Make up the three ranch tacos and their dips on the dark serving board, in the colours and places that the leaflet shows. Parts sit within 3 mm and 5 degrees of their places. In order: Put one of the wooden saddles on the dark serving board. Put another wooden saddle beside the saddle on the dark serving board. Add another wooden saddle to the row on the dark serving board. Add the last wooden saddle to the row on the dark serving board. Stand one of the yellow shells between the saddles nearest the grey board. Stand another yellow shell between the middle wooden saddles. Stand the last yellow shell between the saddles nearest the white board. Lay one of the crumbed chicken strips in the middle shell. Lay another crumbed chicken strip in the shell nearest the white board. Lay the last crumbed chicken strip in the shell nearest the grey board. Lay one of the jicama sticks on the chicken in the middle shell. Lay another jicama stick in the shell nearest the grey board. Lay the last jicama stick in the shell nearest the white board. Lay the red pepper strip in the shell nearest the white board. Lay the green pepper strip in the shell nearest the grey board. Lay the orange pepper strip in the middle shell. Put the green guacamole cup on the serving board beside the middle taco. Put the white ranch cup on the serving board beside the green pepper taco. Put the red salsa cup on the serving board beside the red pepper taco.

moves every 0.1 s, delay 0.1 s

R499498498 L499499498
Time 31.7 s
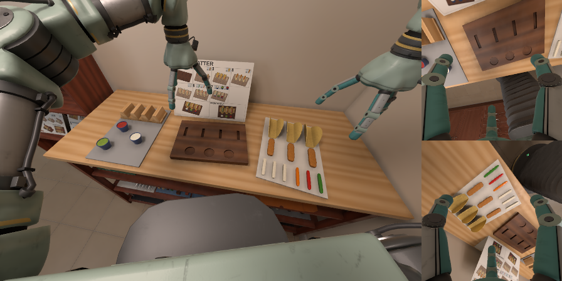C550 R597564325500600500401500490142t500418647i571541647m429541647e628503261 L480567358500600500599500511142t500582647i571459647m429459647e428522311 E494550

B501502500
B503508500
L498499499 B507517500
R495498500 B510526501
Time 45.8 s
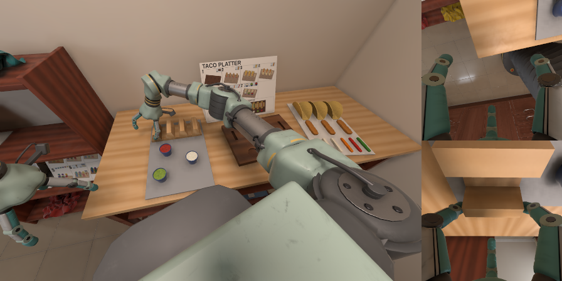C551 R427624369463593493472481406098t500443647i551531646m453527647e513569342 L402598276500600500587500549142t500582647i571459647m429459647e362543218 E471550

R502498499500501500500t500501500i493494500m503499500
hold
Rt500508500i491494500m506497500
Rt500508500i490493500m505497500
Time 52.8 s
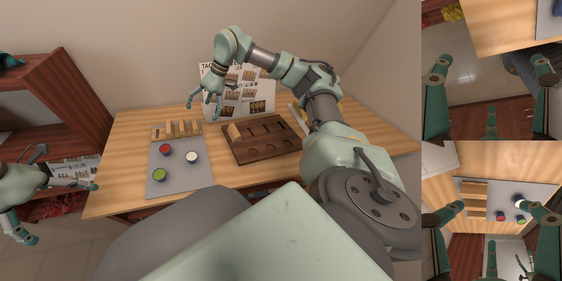C551 R491592367465593490479482404109t500438647i554531646m446532647e578555345 L401598276500600500587500549142t500582647i571459647m429459647e362544218 E471550

R434499505500502500500
R434499505500502501500
R434499505501503501500
R435501505501503501500
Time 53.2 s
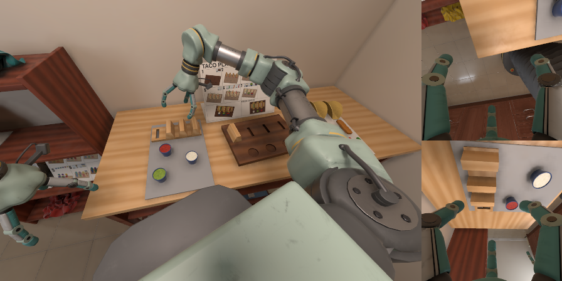C551 R466593370464593490476481405109t500438647i554531646m446532647e555554350 L402598276500600500587500549142t500582647i571459647m429459647e362543218 E471550

R439508505501503500500
R452527503
R468544502500502500500
R485551501500502501500
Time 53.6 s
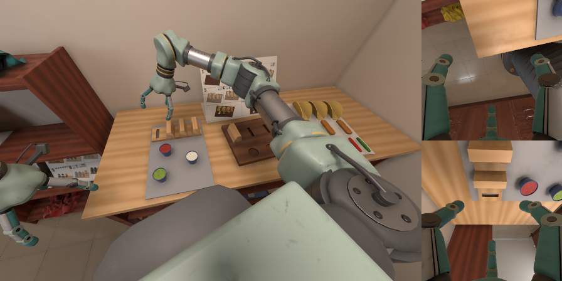C550 R446599372465593491473481405109t500438647i554531646m446532647e532554349 L402598276500600500587500549142t500582647i571459647m429459647e363543218 E471550

R495546501
R500534499501501501500
R501521499
R501510499
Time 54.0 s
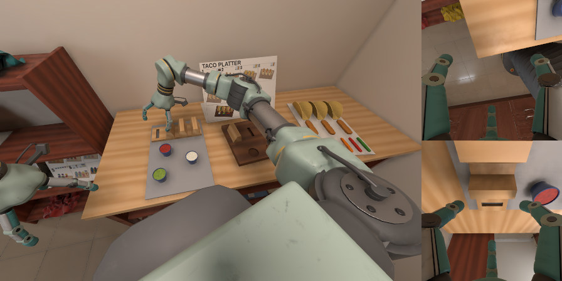C551 R442613372464593492472481406109t500438647i554531646m446532647e528565348 L402598276500600500587500549142t500582647i571459647m429459647e362543218 E471550

hold
hold
R502499499
hold
hold
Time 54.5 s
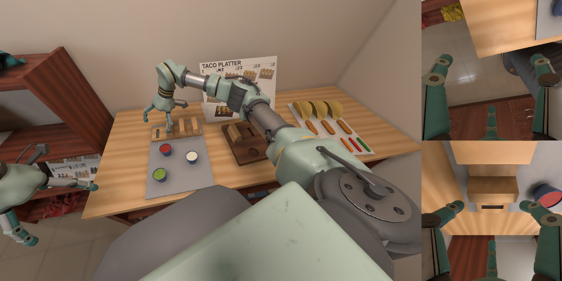C551 R442616372464593493472482406109t500438647i554531646m446532647e528566348 L402598276500600500587500549142t500582647i571459647m429459647e362544218 E471550

hold
Rt500499500i501500500m499500500
R502502499t500497500i502501500m498501500
R502508498
R503514498500500501500
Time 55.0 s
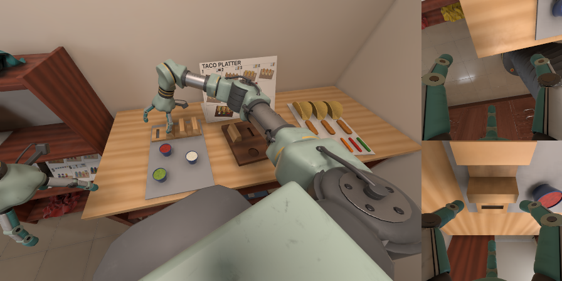C551 R442617372464593493472482406111t500437647i555531646m445532647e529567348 L402598276500600500587500549142t500582647i571459647m429459647e362544218 E471550

R502516498
R502514499
R501510499t500502500i499499500
R501506498t500511500i492495500m507495500
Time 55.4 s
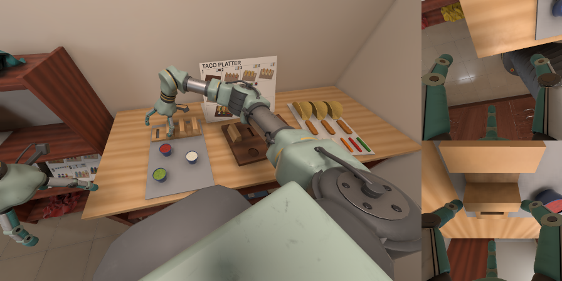C551 R443622372463593493472481406114t500435647i556532646m444533647e529570347 L402598276500600500587500549142t500582647i571459647m429459647e362544218 E471550

Rt500513500i489494500m509494500
Ri489494500m510494500
Rt500495500i501500500m510494500
Rt500498500i496496500m501499500
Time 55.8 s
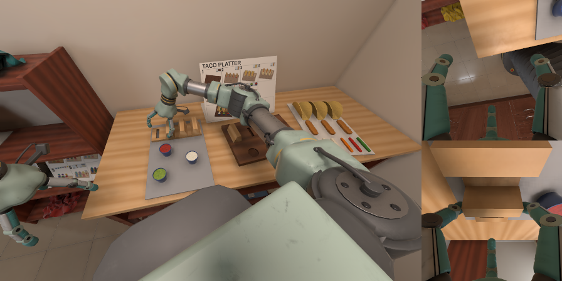C551 R443624372463593493472481406099t500443647i551531646m452527647e529572347 L402598276500600500587500549142t500582647i571459647m429459647e362544218 E471550

Rt500501501i493494501m502499500
hold
Rt500508500i490493500m505497499
hold
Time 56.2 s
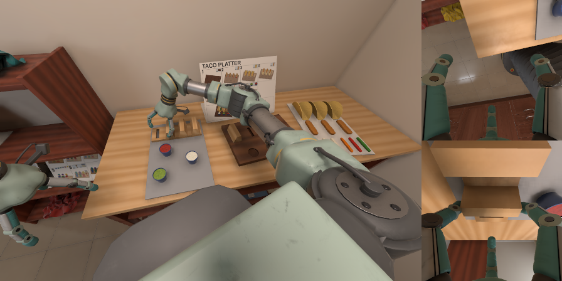C551 R443624372463593493472481406096t500439647i549529647m456525647e529571347 L402598276500600500587500549142t500582647i571459647m429459647e362544218 E471550

hold
R501499499t500507500
hold
R501495499
R501490499
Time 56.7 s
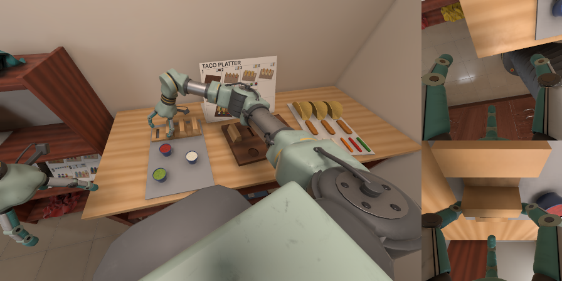C551 R443624372463593493472481406092t500441647i548530647m460523646e529571347 L402598276500600500587500549142t500582647i571459647m429459647e362544218 E471550

R501484499
R502479500
R509470499
R518460499499499500500
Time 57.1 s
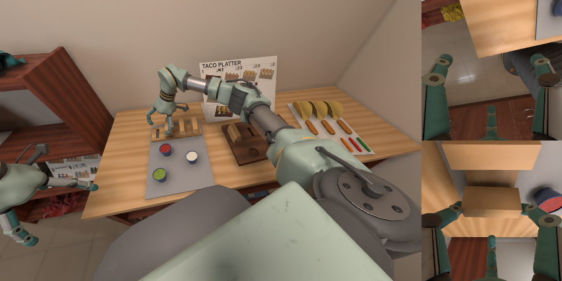C551 R443619372463593493472481406092t500441647i547531647m460523646e530569347 L402598276500600500587500549142t500582647i571459647m429459647e362544218 E471550

R534459500
R548467500500499500500
R560480499500499500500
R565490498500498500500
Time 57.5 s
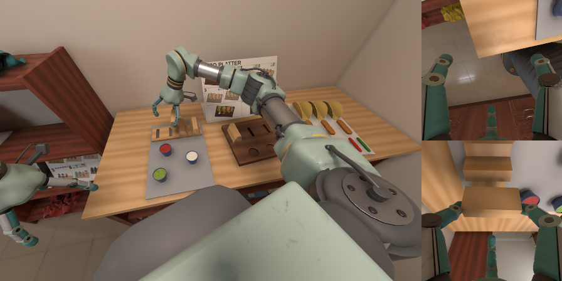C551 R456606372463593492473481406092t500441647i547531647m460523646e540562350 L402598276500600500587500549142t500582647i571459647m429459647e362543218 E471550

R566497498
R566499498499498500500
R565499499
R565498498499498500500
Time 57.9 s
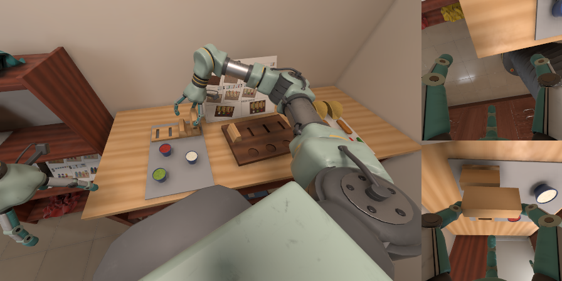C551 R479605371463592491475481405092t500441647i547531647m460523646e562561349 L402598276500600500587500549142t500582647i571459647m429459647e362544218 E471550

R565499498
R565499498500498499500
R565499499
R565499498500498500500
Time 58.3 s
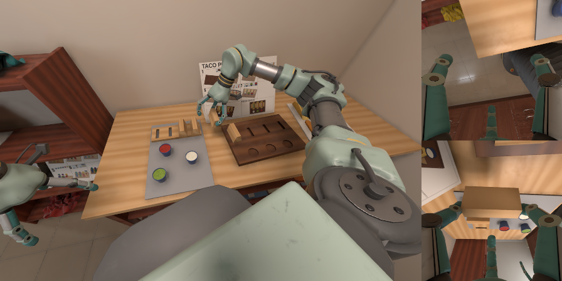C551 R503605371463593491477481405092t500441647i547531647m460523646e583561343 L401598276500600500587500549142t500582647i571459647m429459647e362544218 E471550

R565499498
R565499498499498500500
R564499498
R564500498500499499500
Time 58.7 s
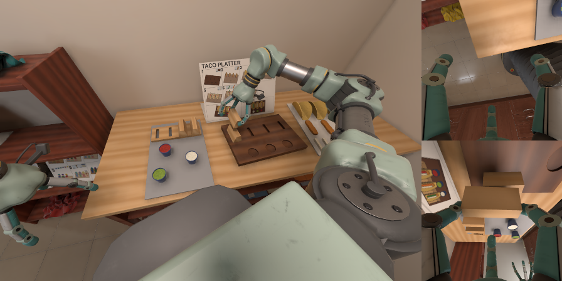C551 R527605371463592489479481404092t500441647i547531647m460523646e601559333 L401598276500600500587500549142t500582647i571459647m429459647e362544218 E471550

R554507498500499499500
R540517498
R523524498
R511524499
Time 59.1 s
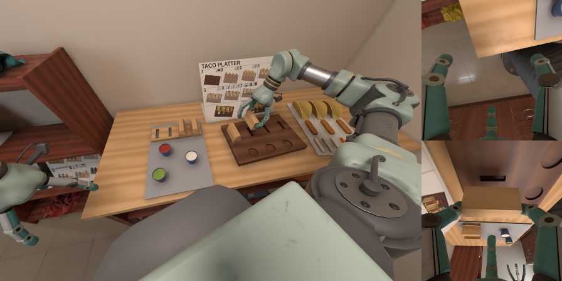C550 R545609371463592489480480404092t500441647i547531647m460523646e611557324 L401598276500600500587500549142t500582647i571459647m429459647e361544218 E471550

R503520499
R500515499
R499510498
hold
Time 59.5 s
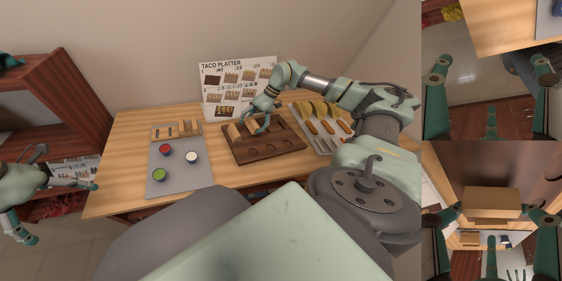C551 R547617371464593489480480404092t500441647i547531647m460523646e613559322 L401598276500600500587500549142t500582647i571459647m429459647e362544218 E471550

hold
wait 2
R499499499501499500500
R498502498501498501500t500506500i494493500m499501501
R498506497501497501500t500505500
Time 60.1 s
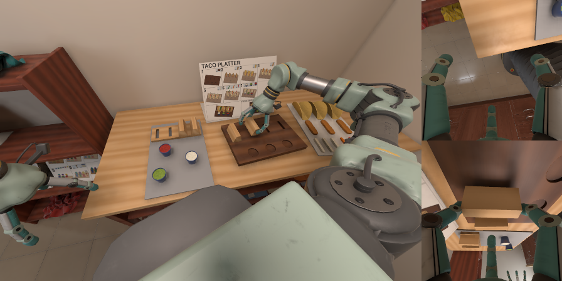C551 R547618371464593489480481404092t500441647i547531647m460523646e613559322 L401598276500600500587500549142t500582647i571459647m429459647e362544218 E471550

R498509497501497501500m498501500
R499510498i495493500m499501500
R499509499
R500507499500499500500t500505500i495494500
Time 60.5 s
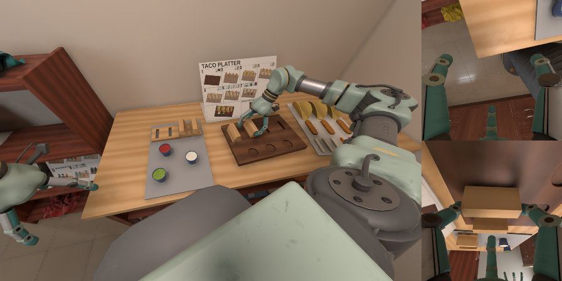C551 R546621370463592489483481403093t500441647i547531647m459524646e613560322 L401598276500600500587500549142t500582647i571459647m429459647e362544218 E471550

hold
Rm499500500
Rt500504500i496493500
hold
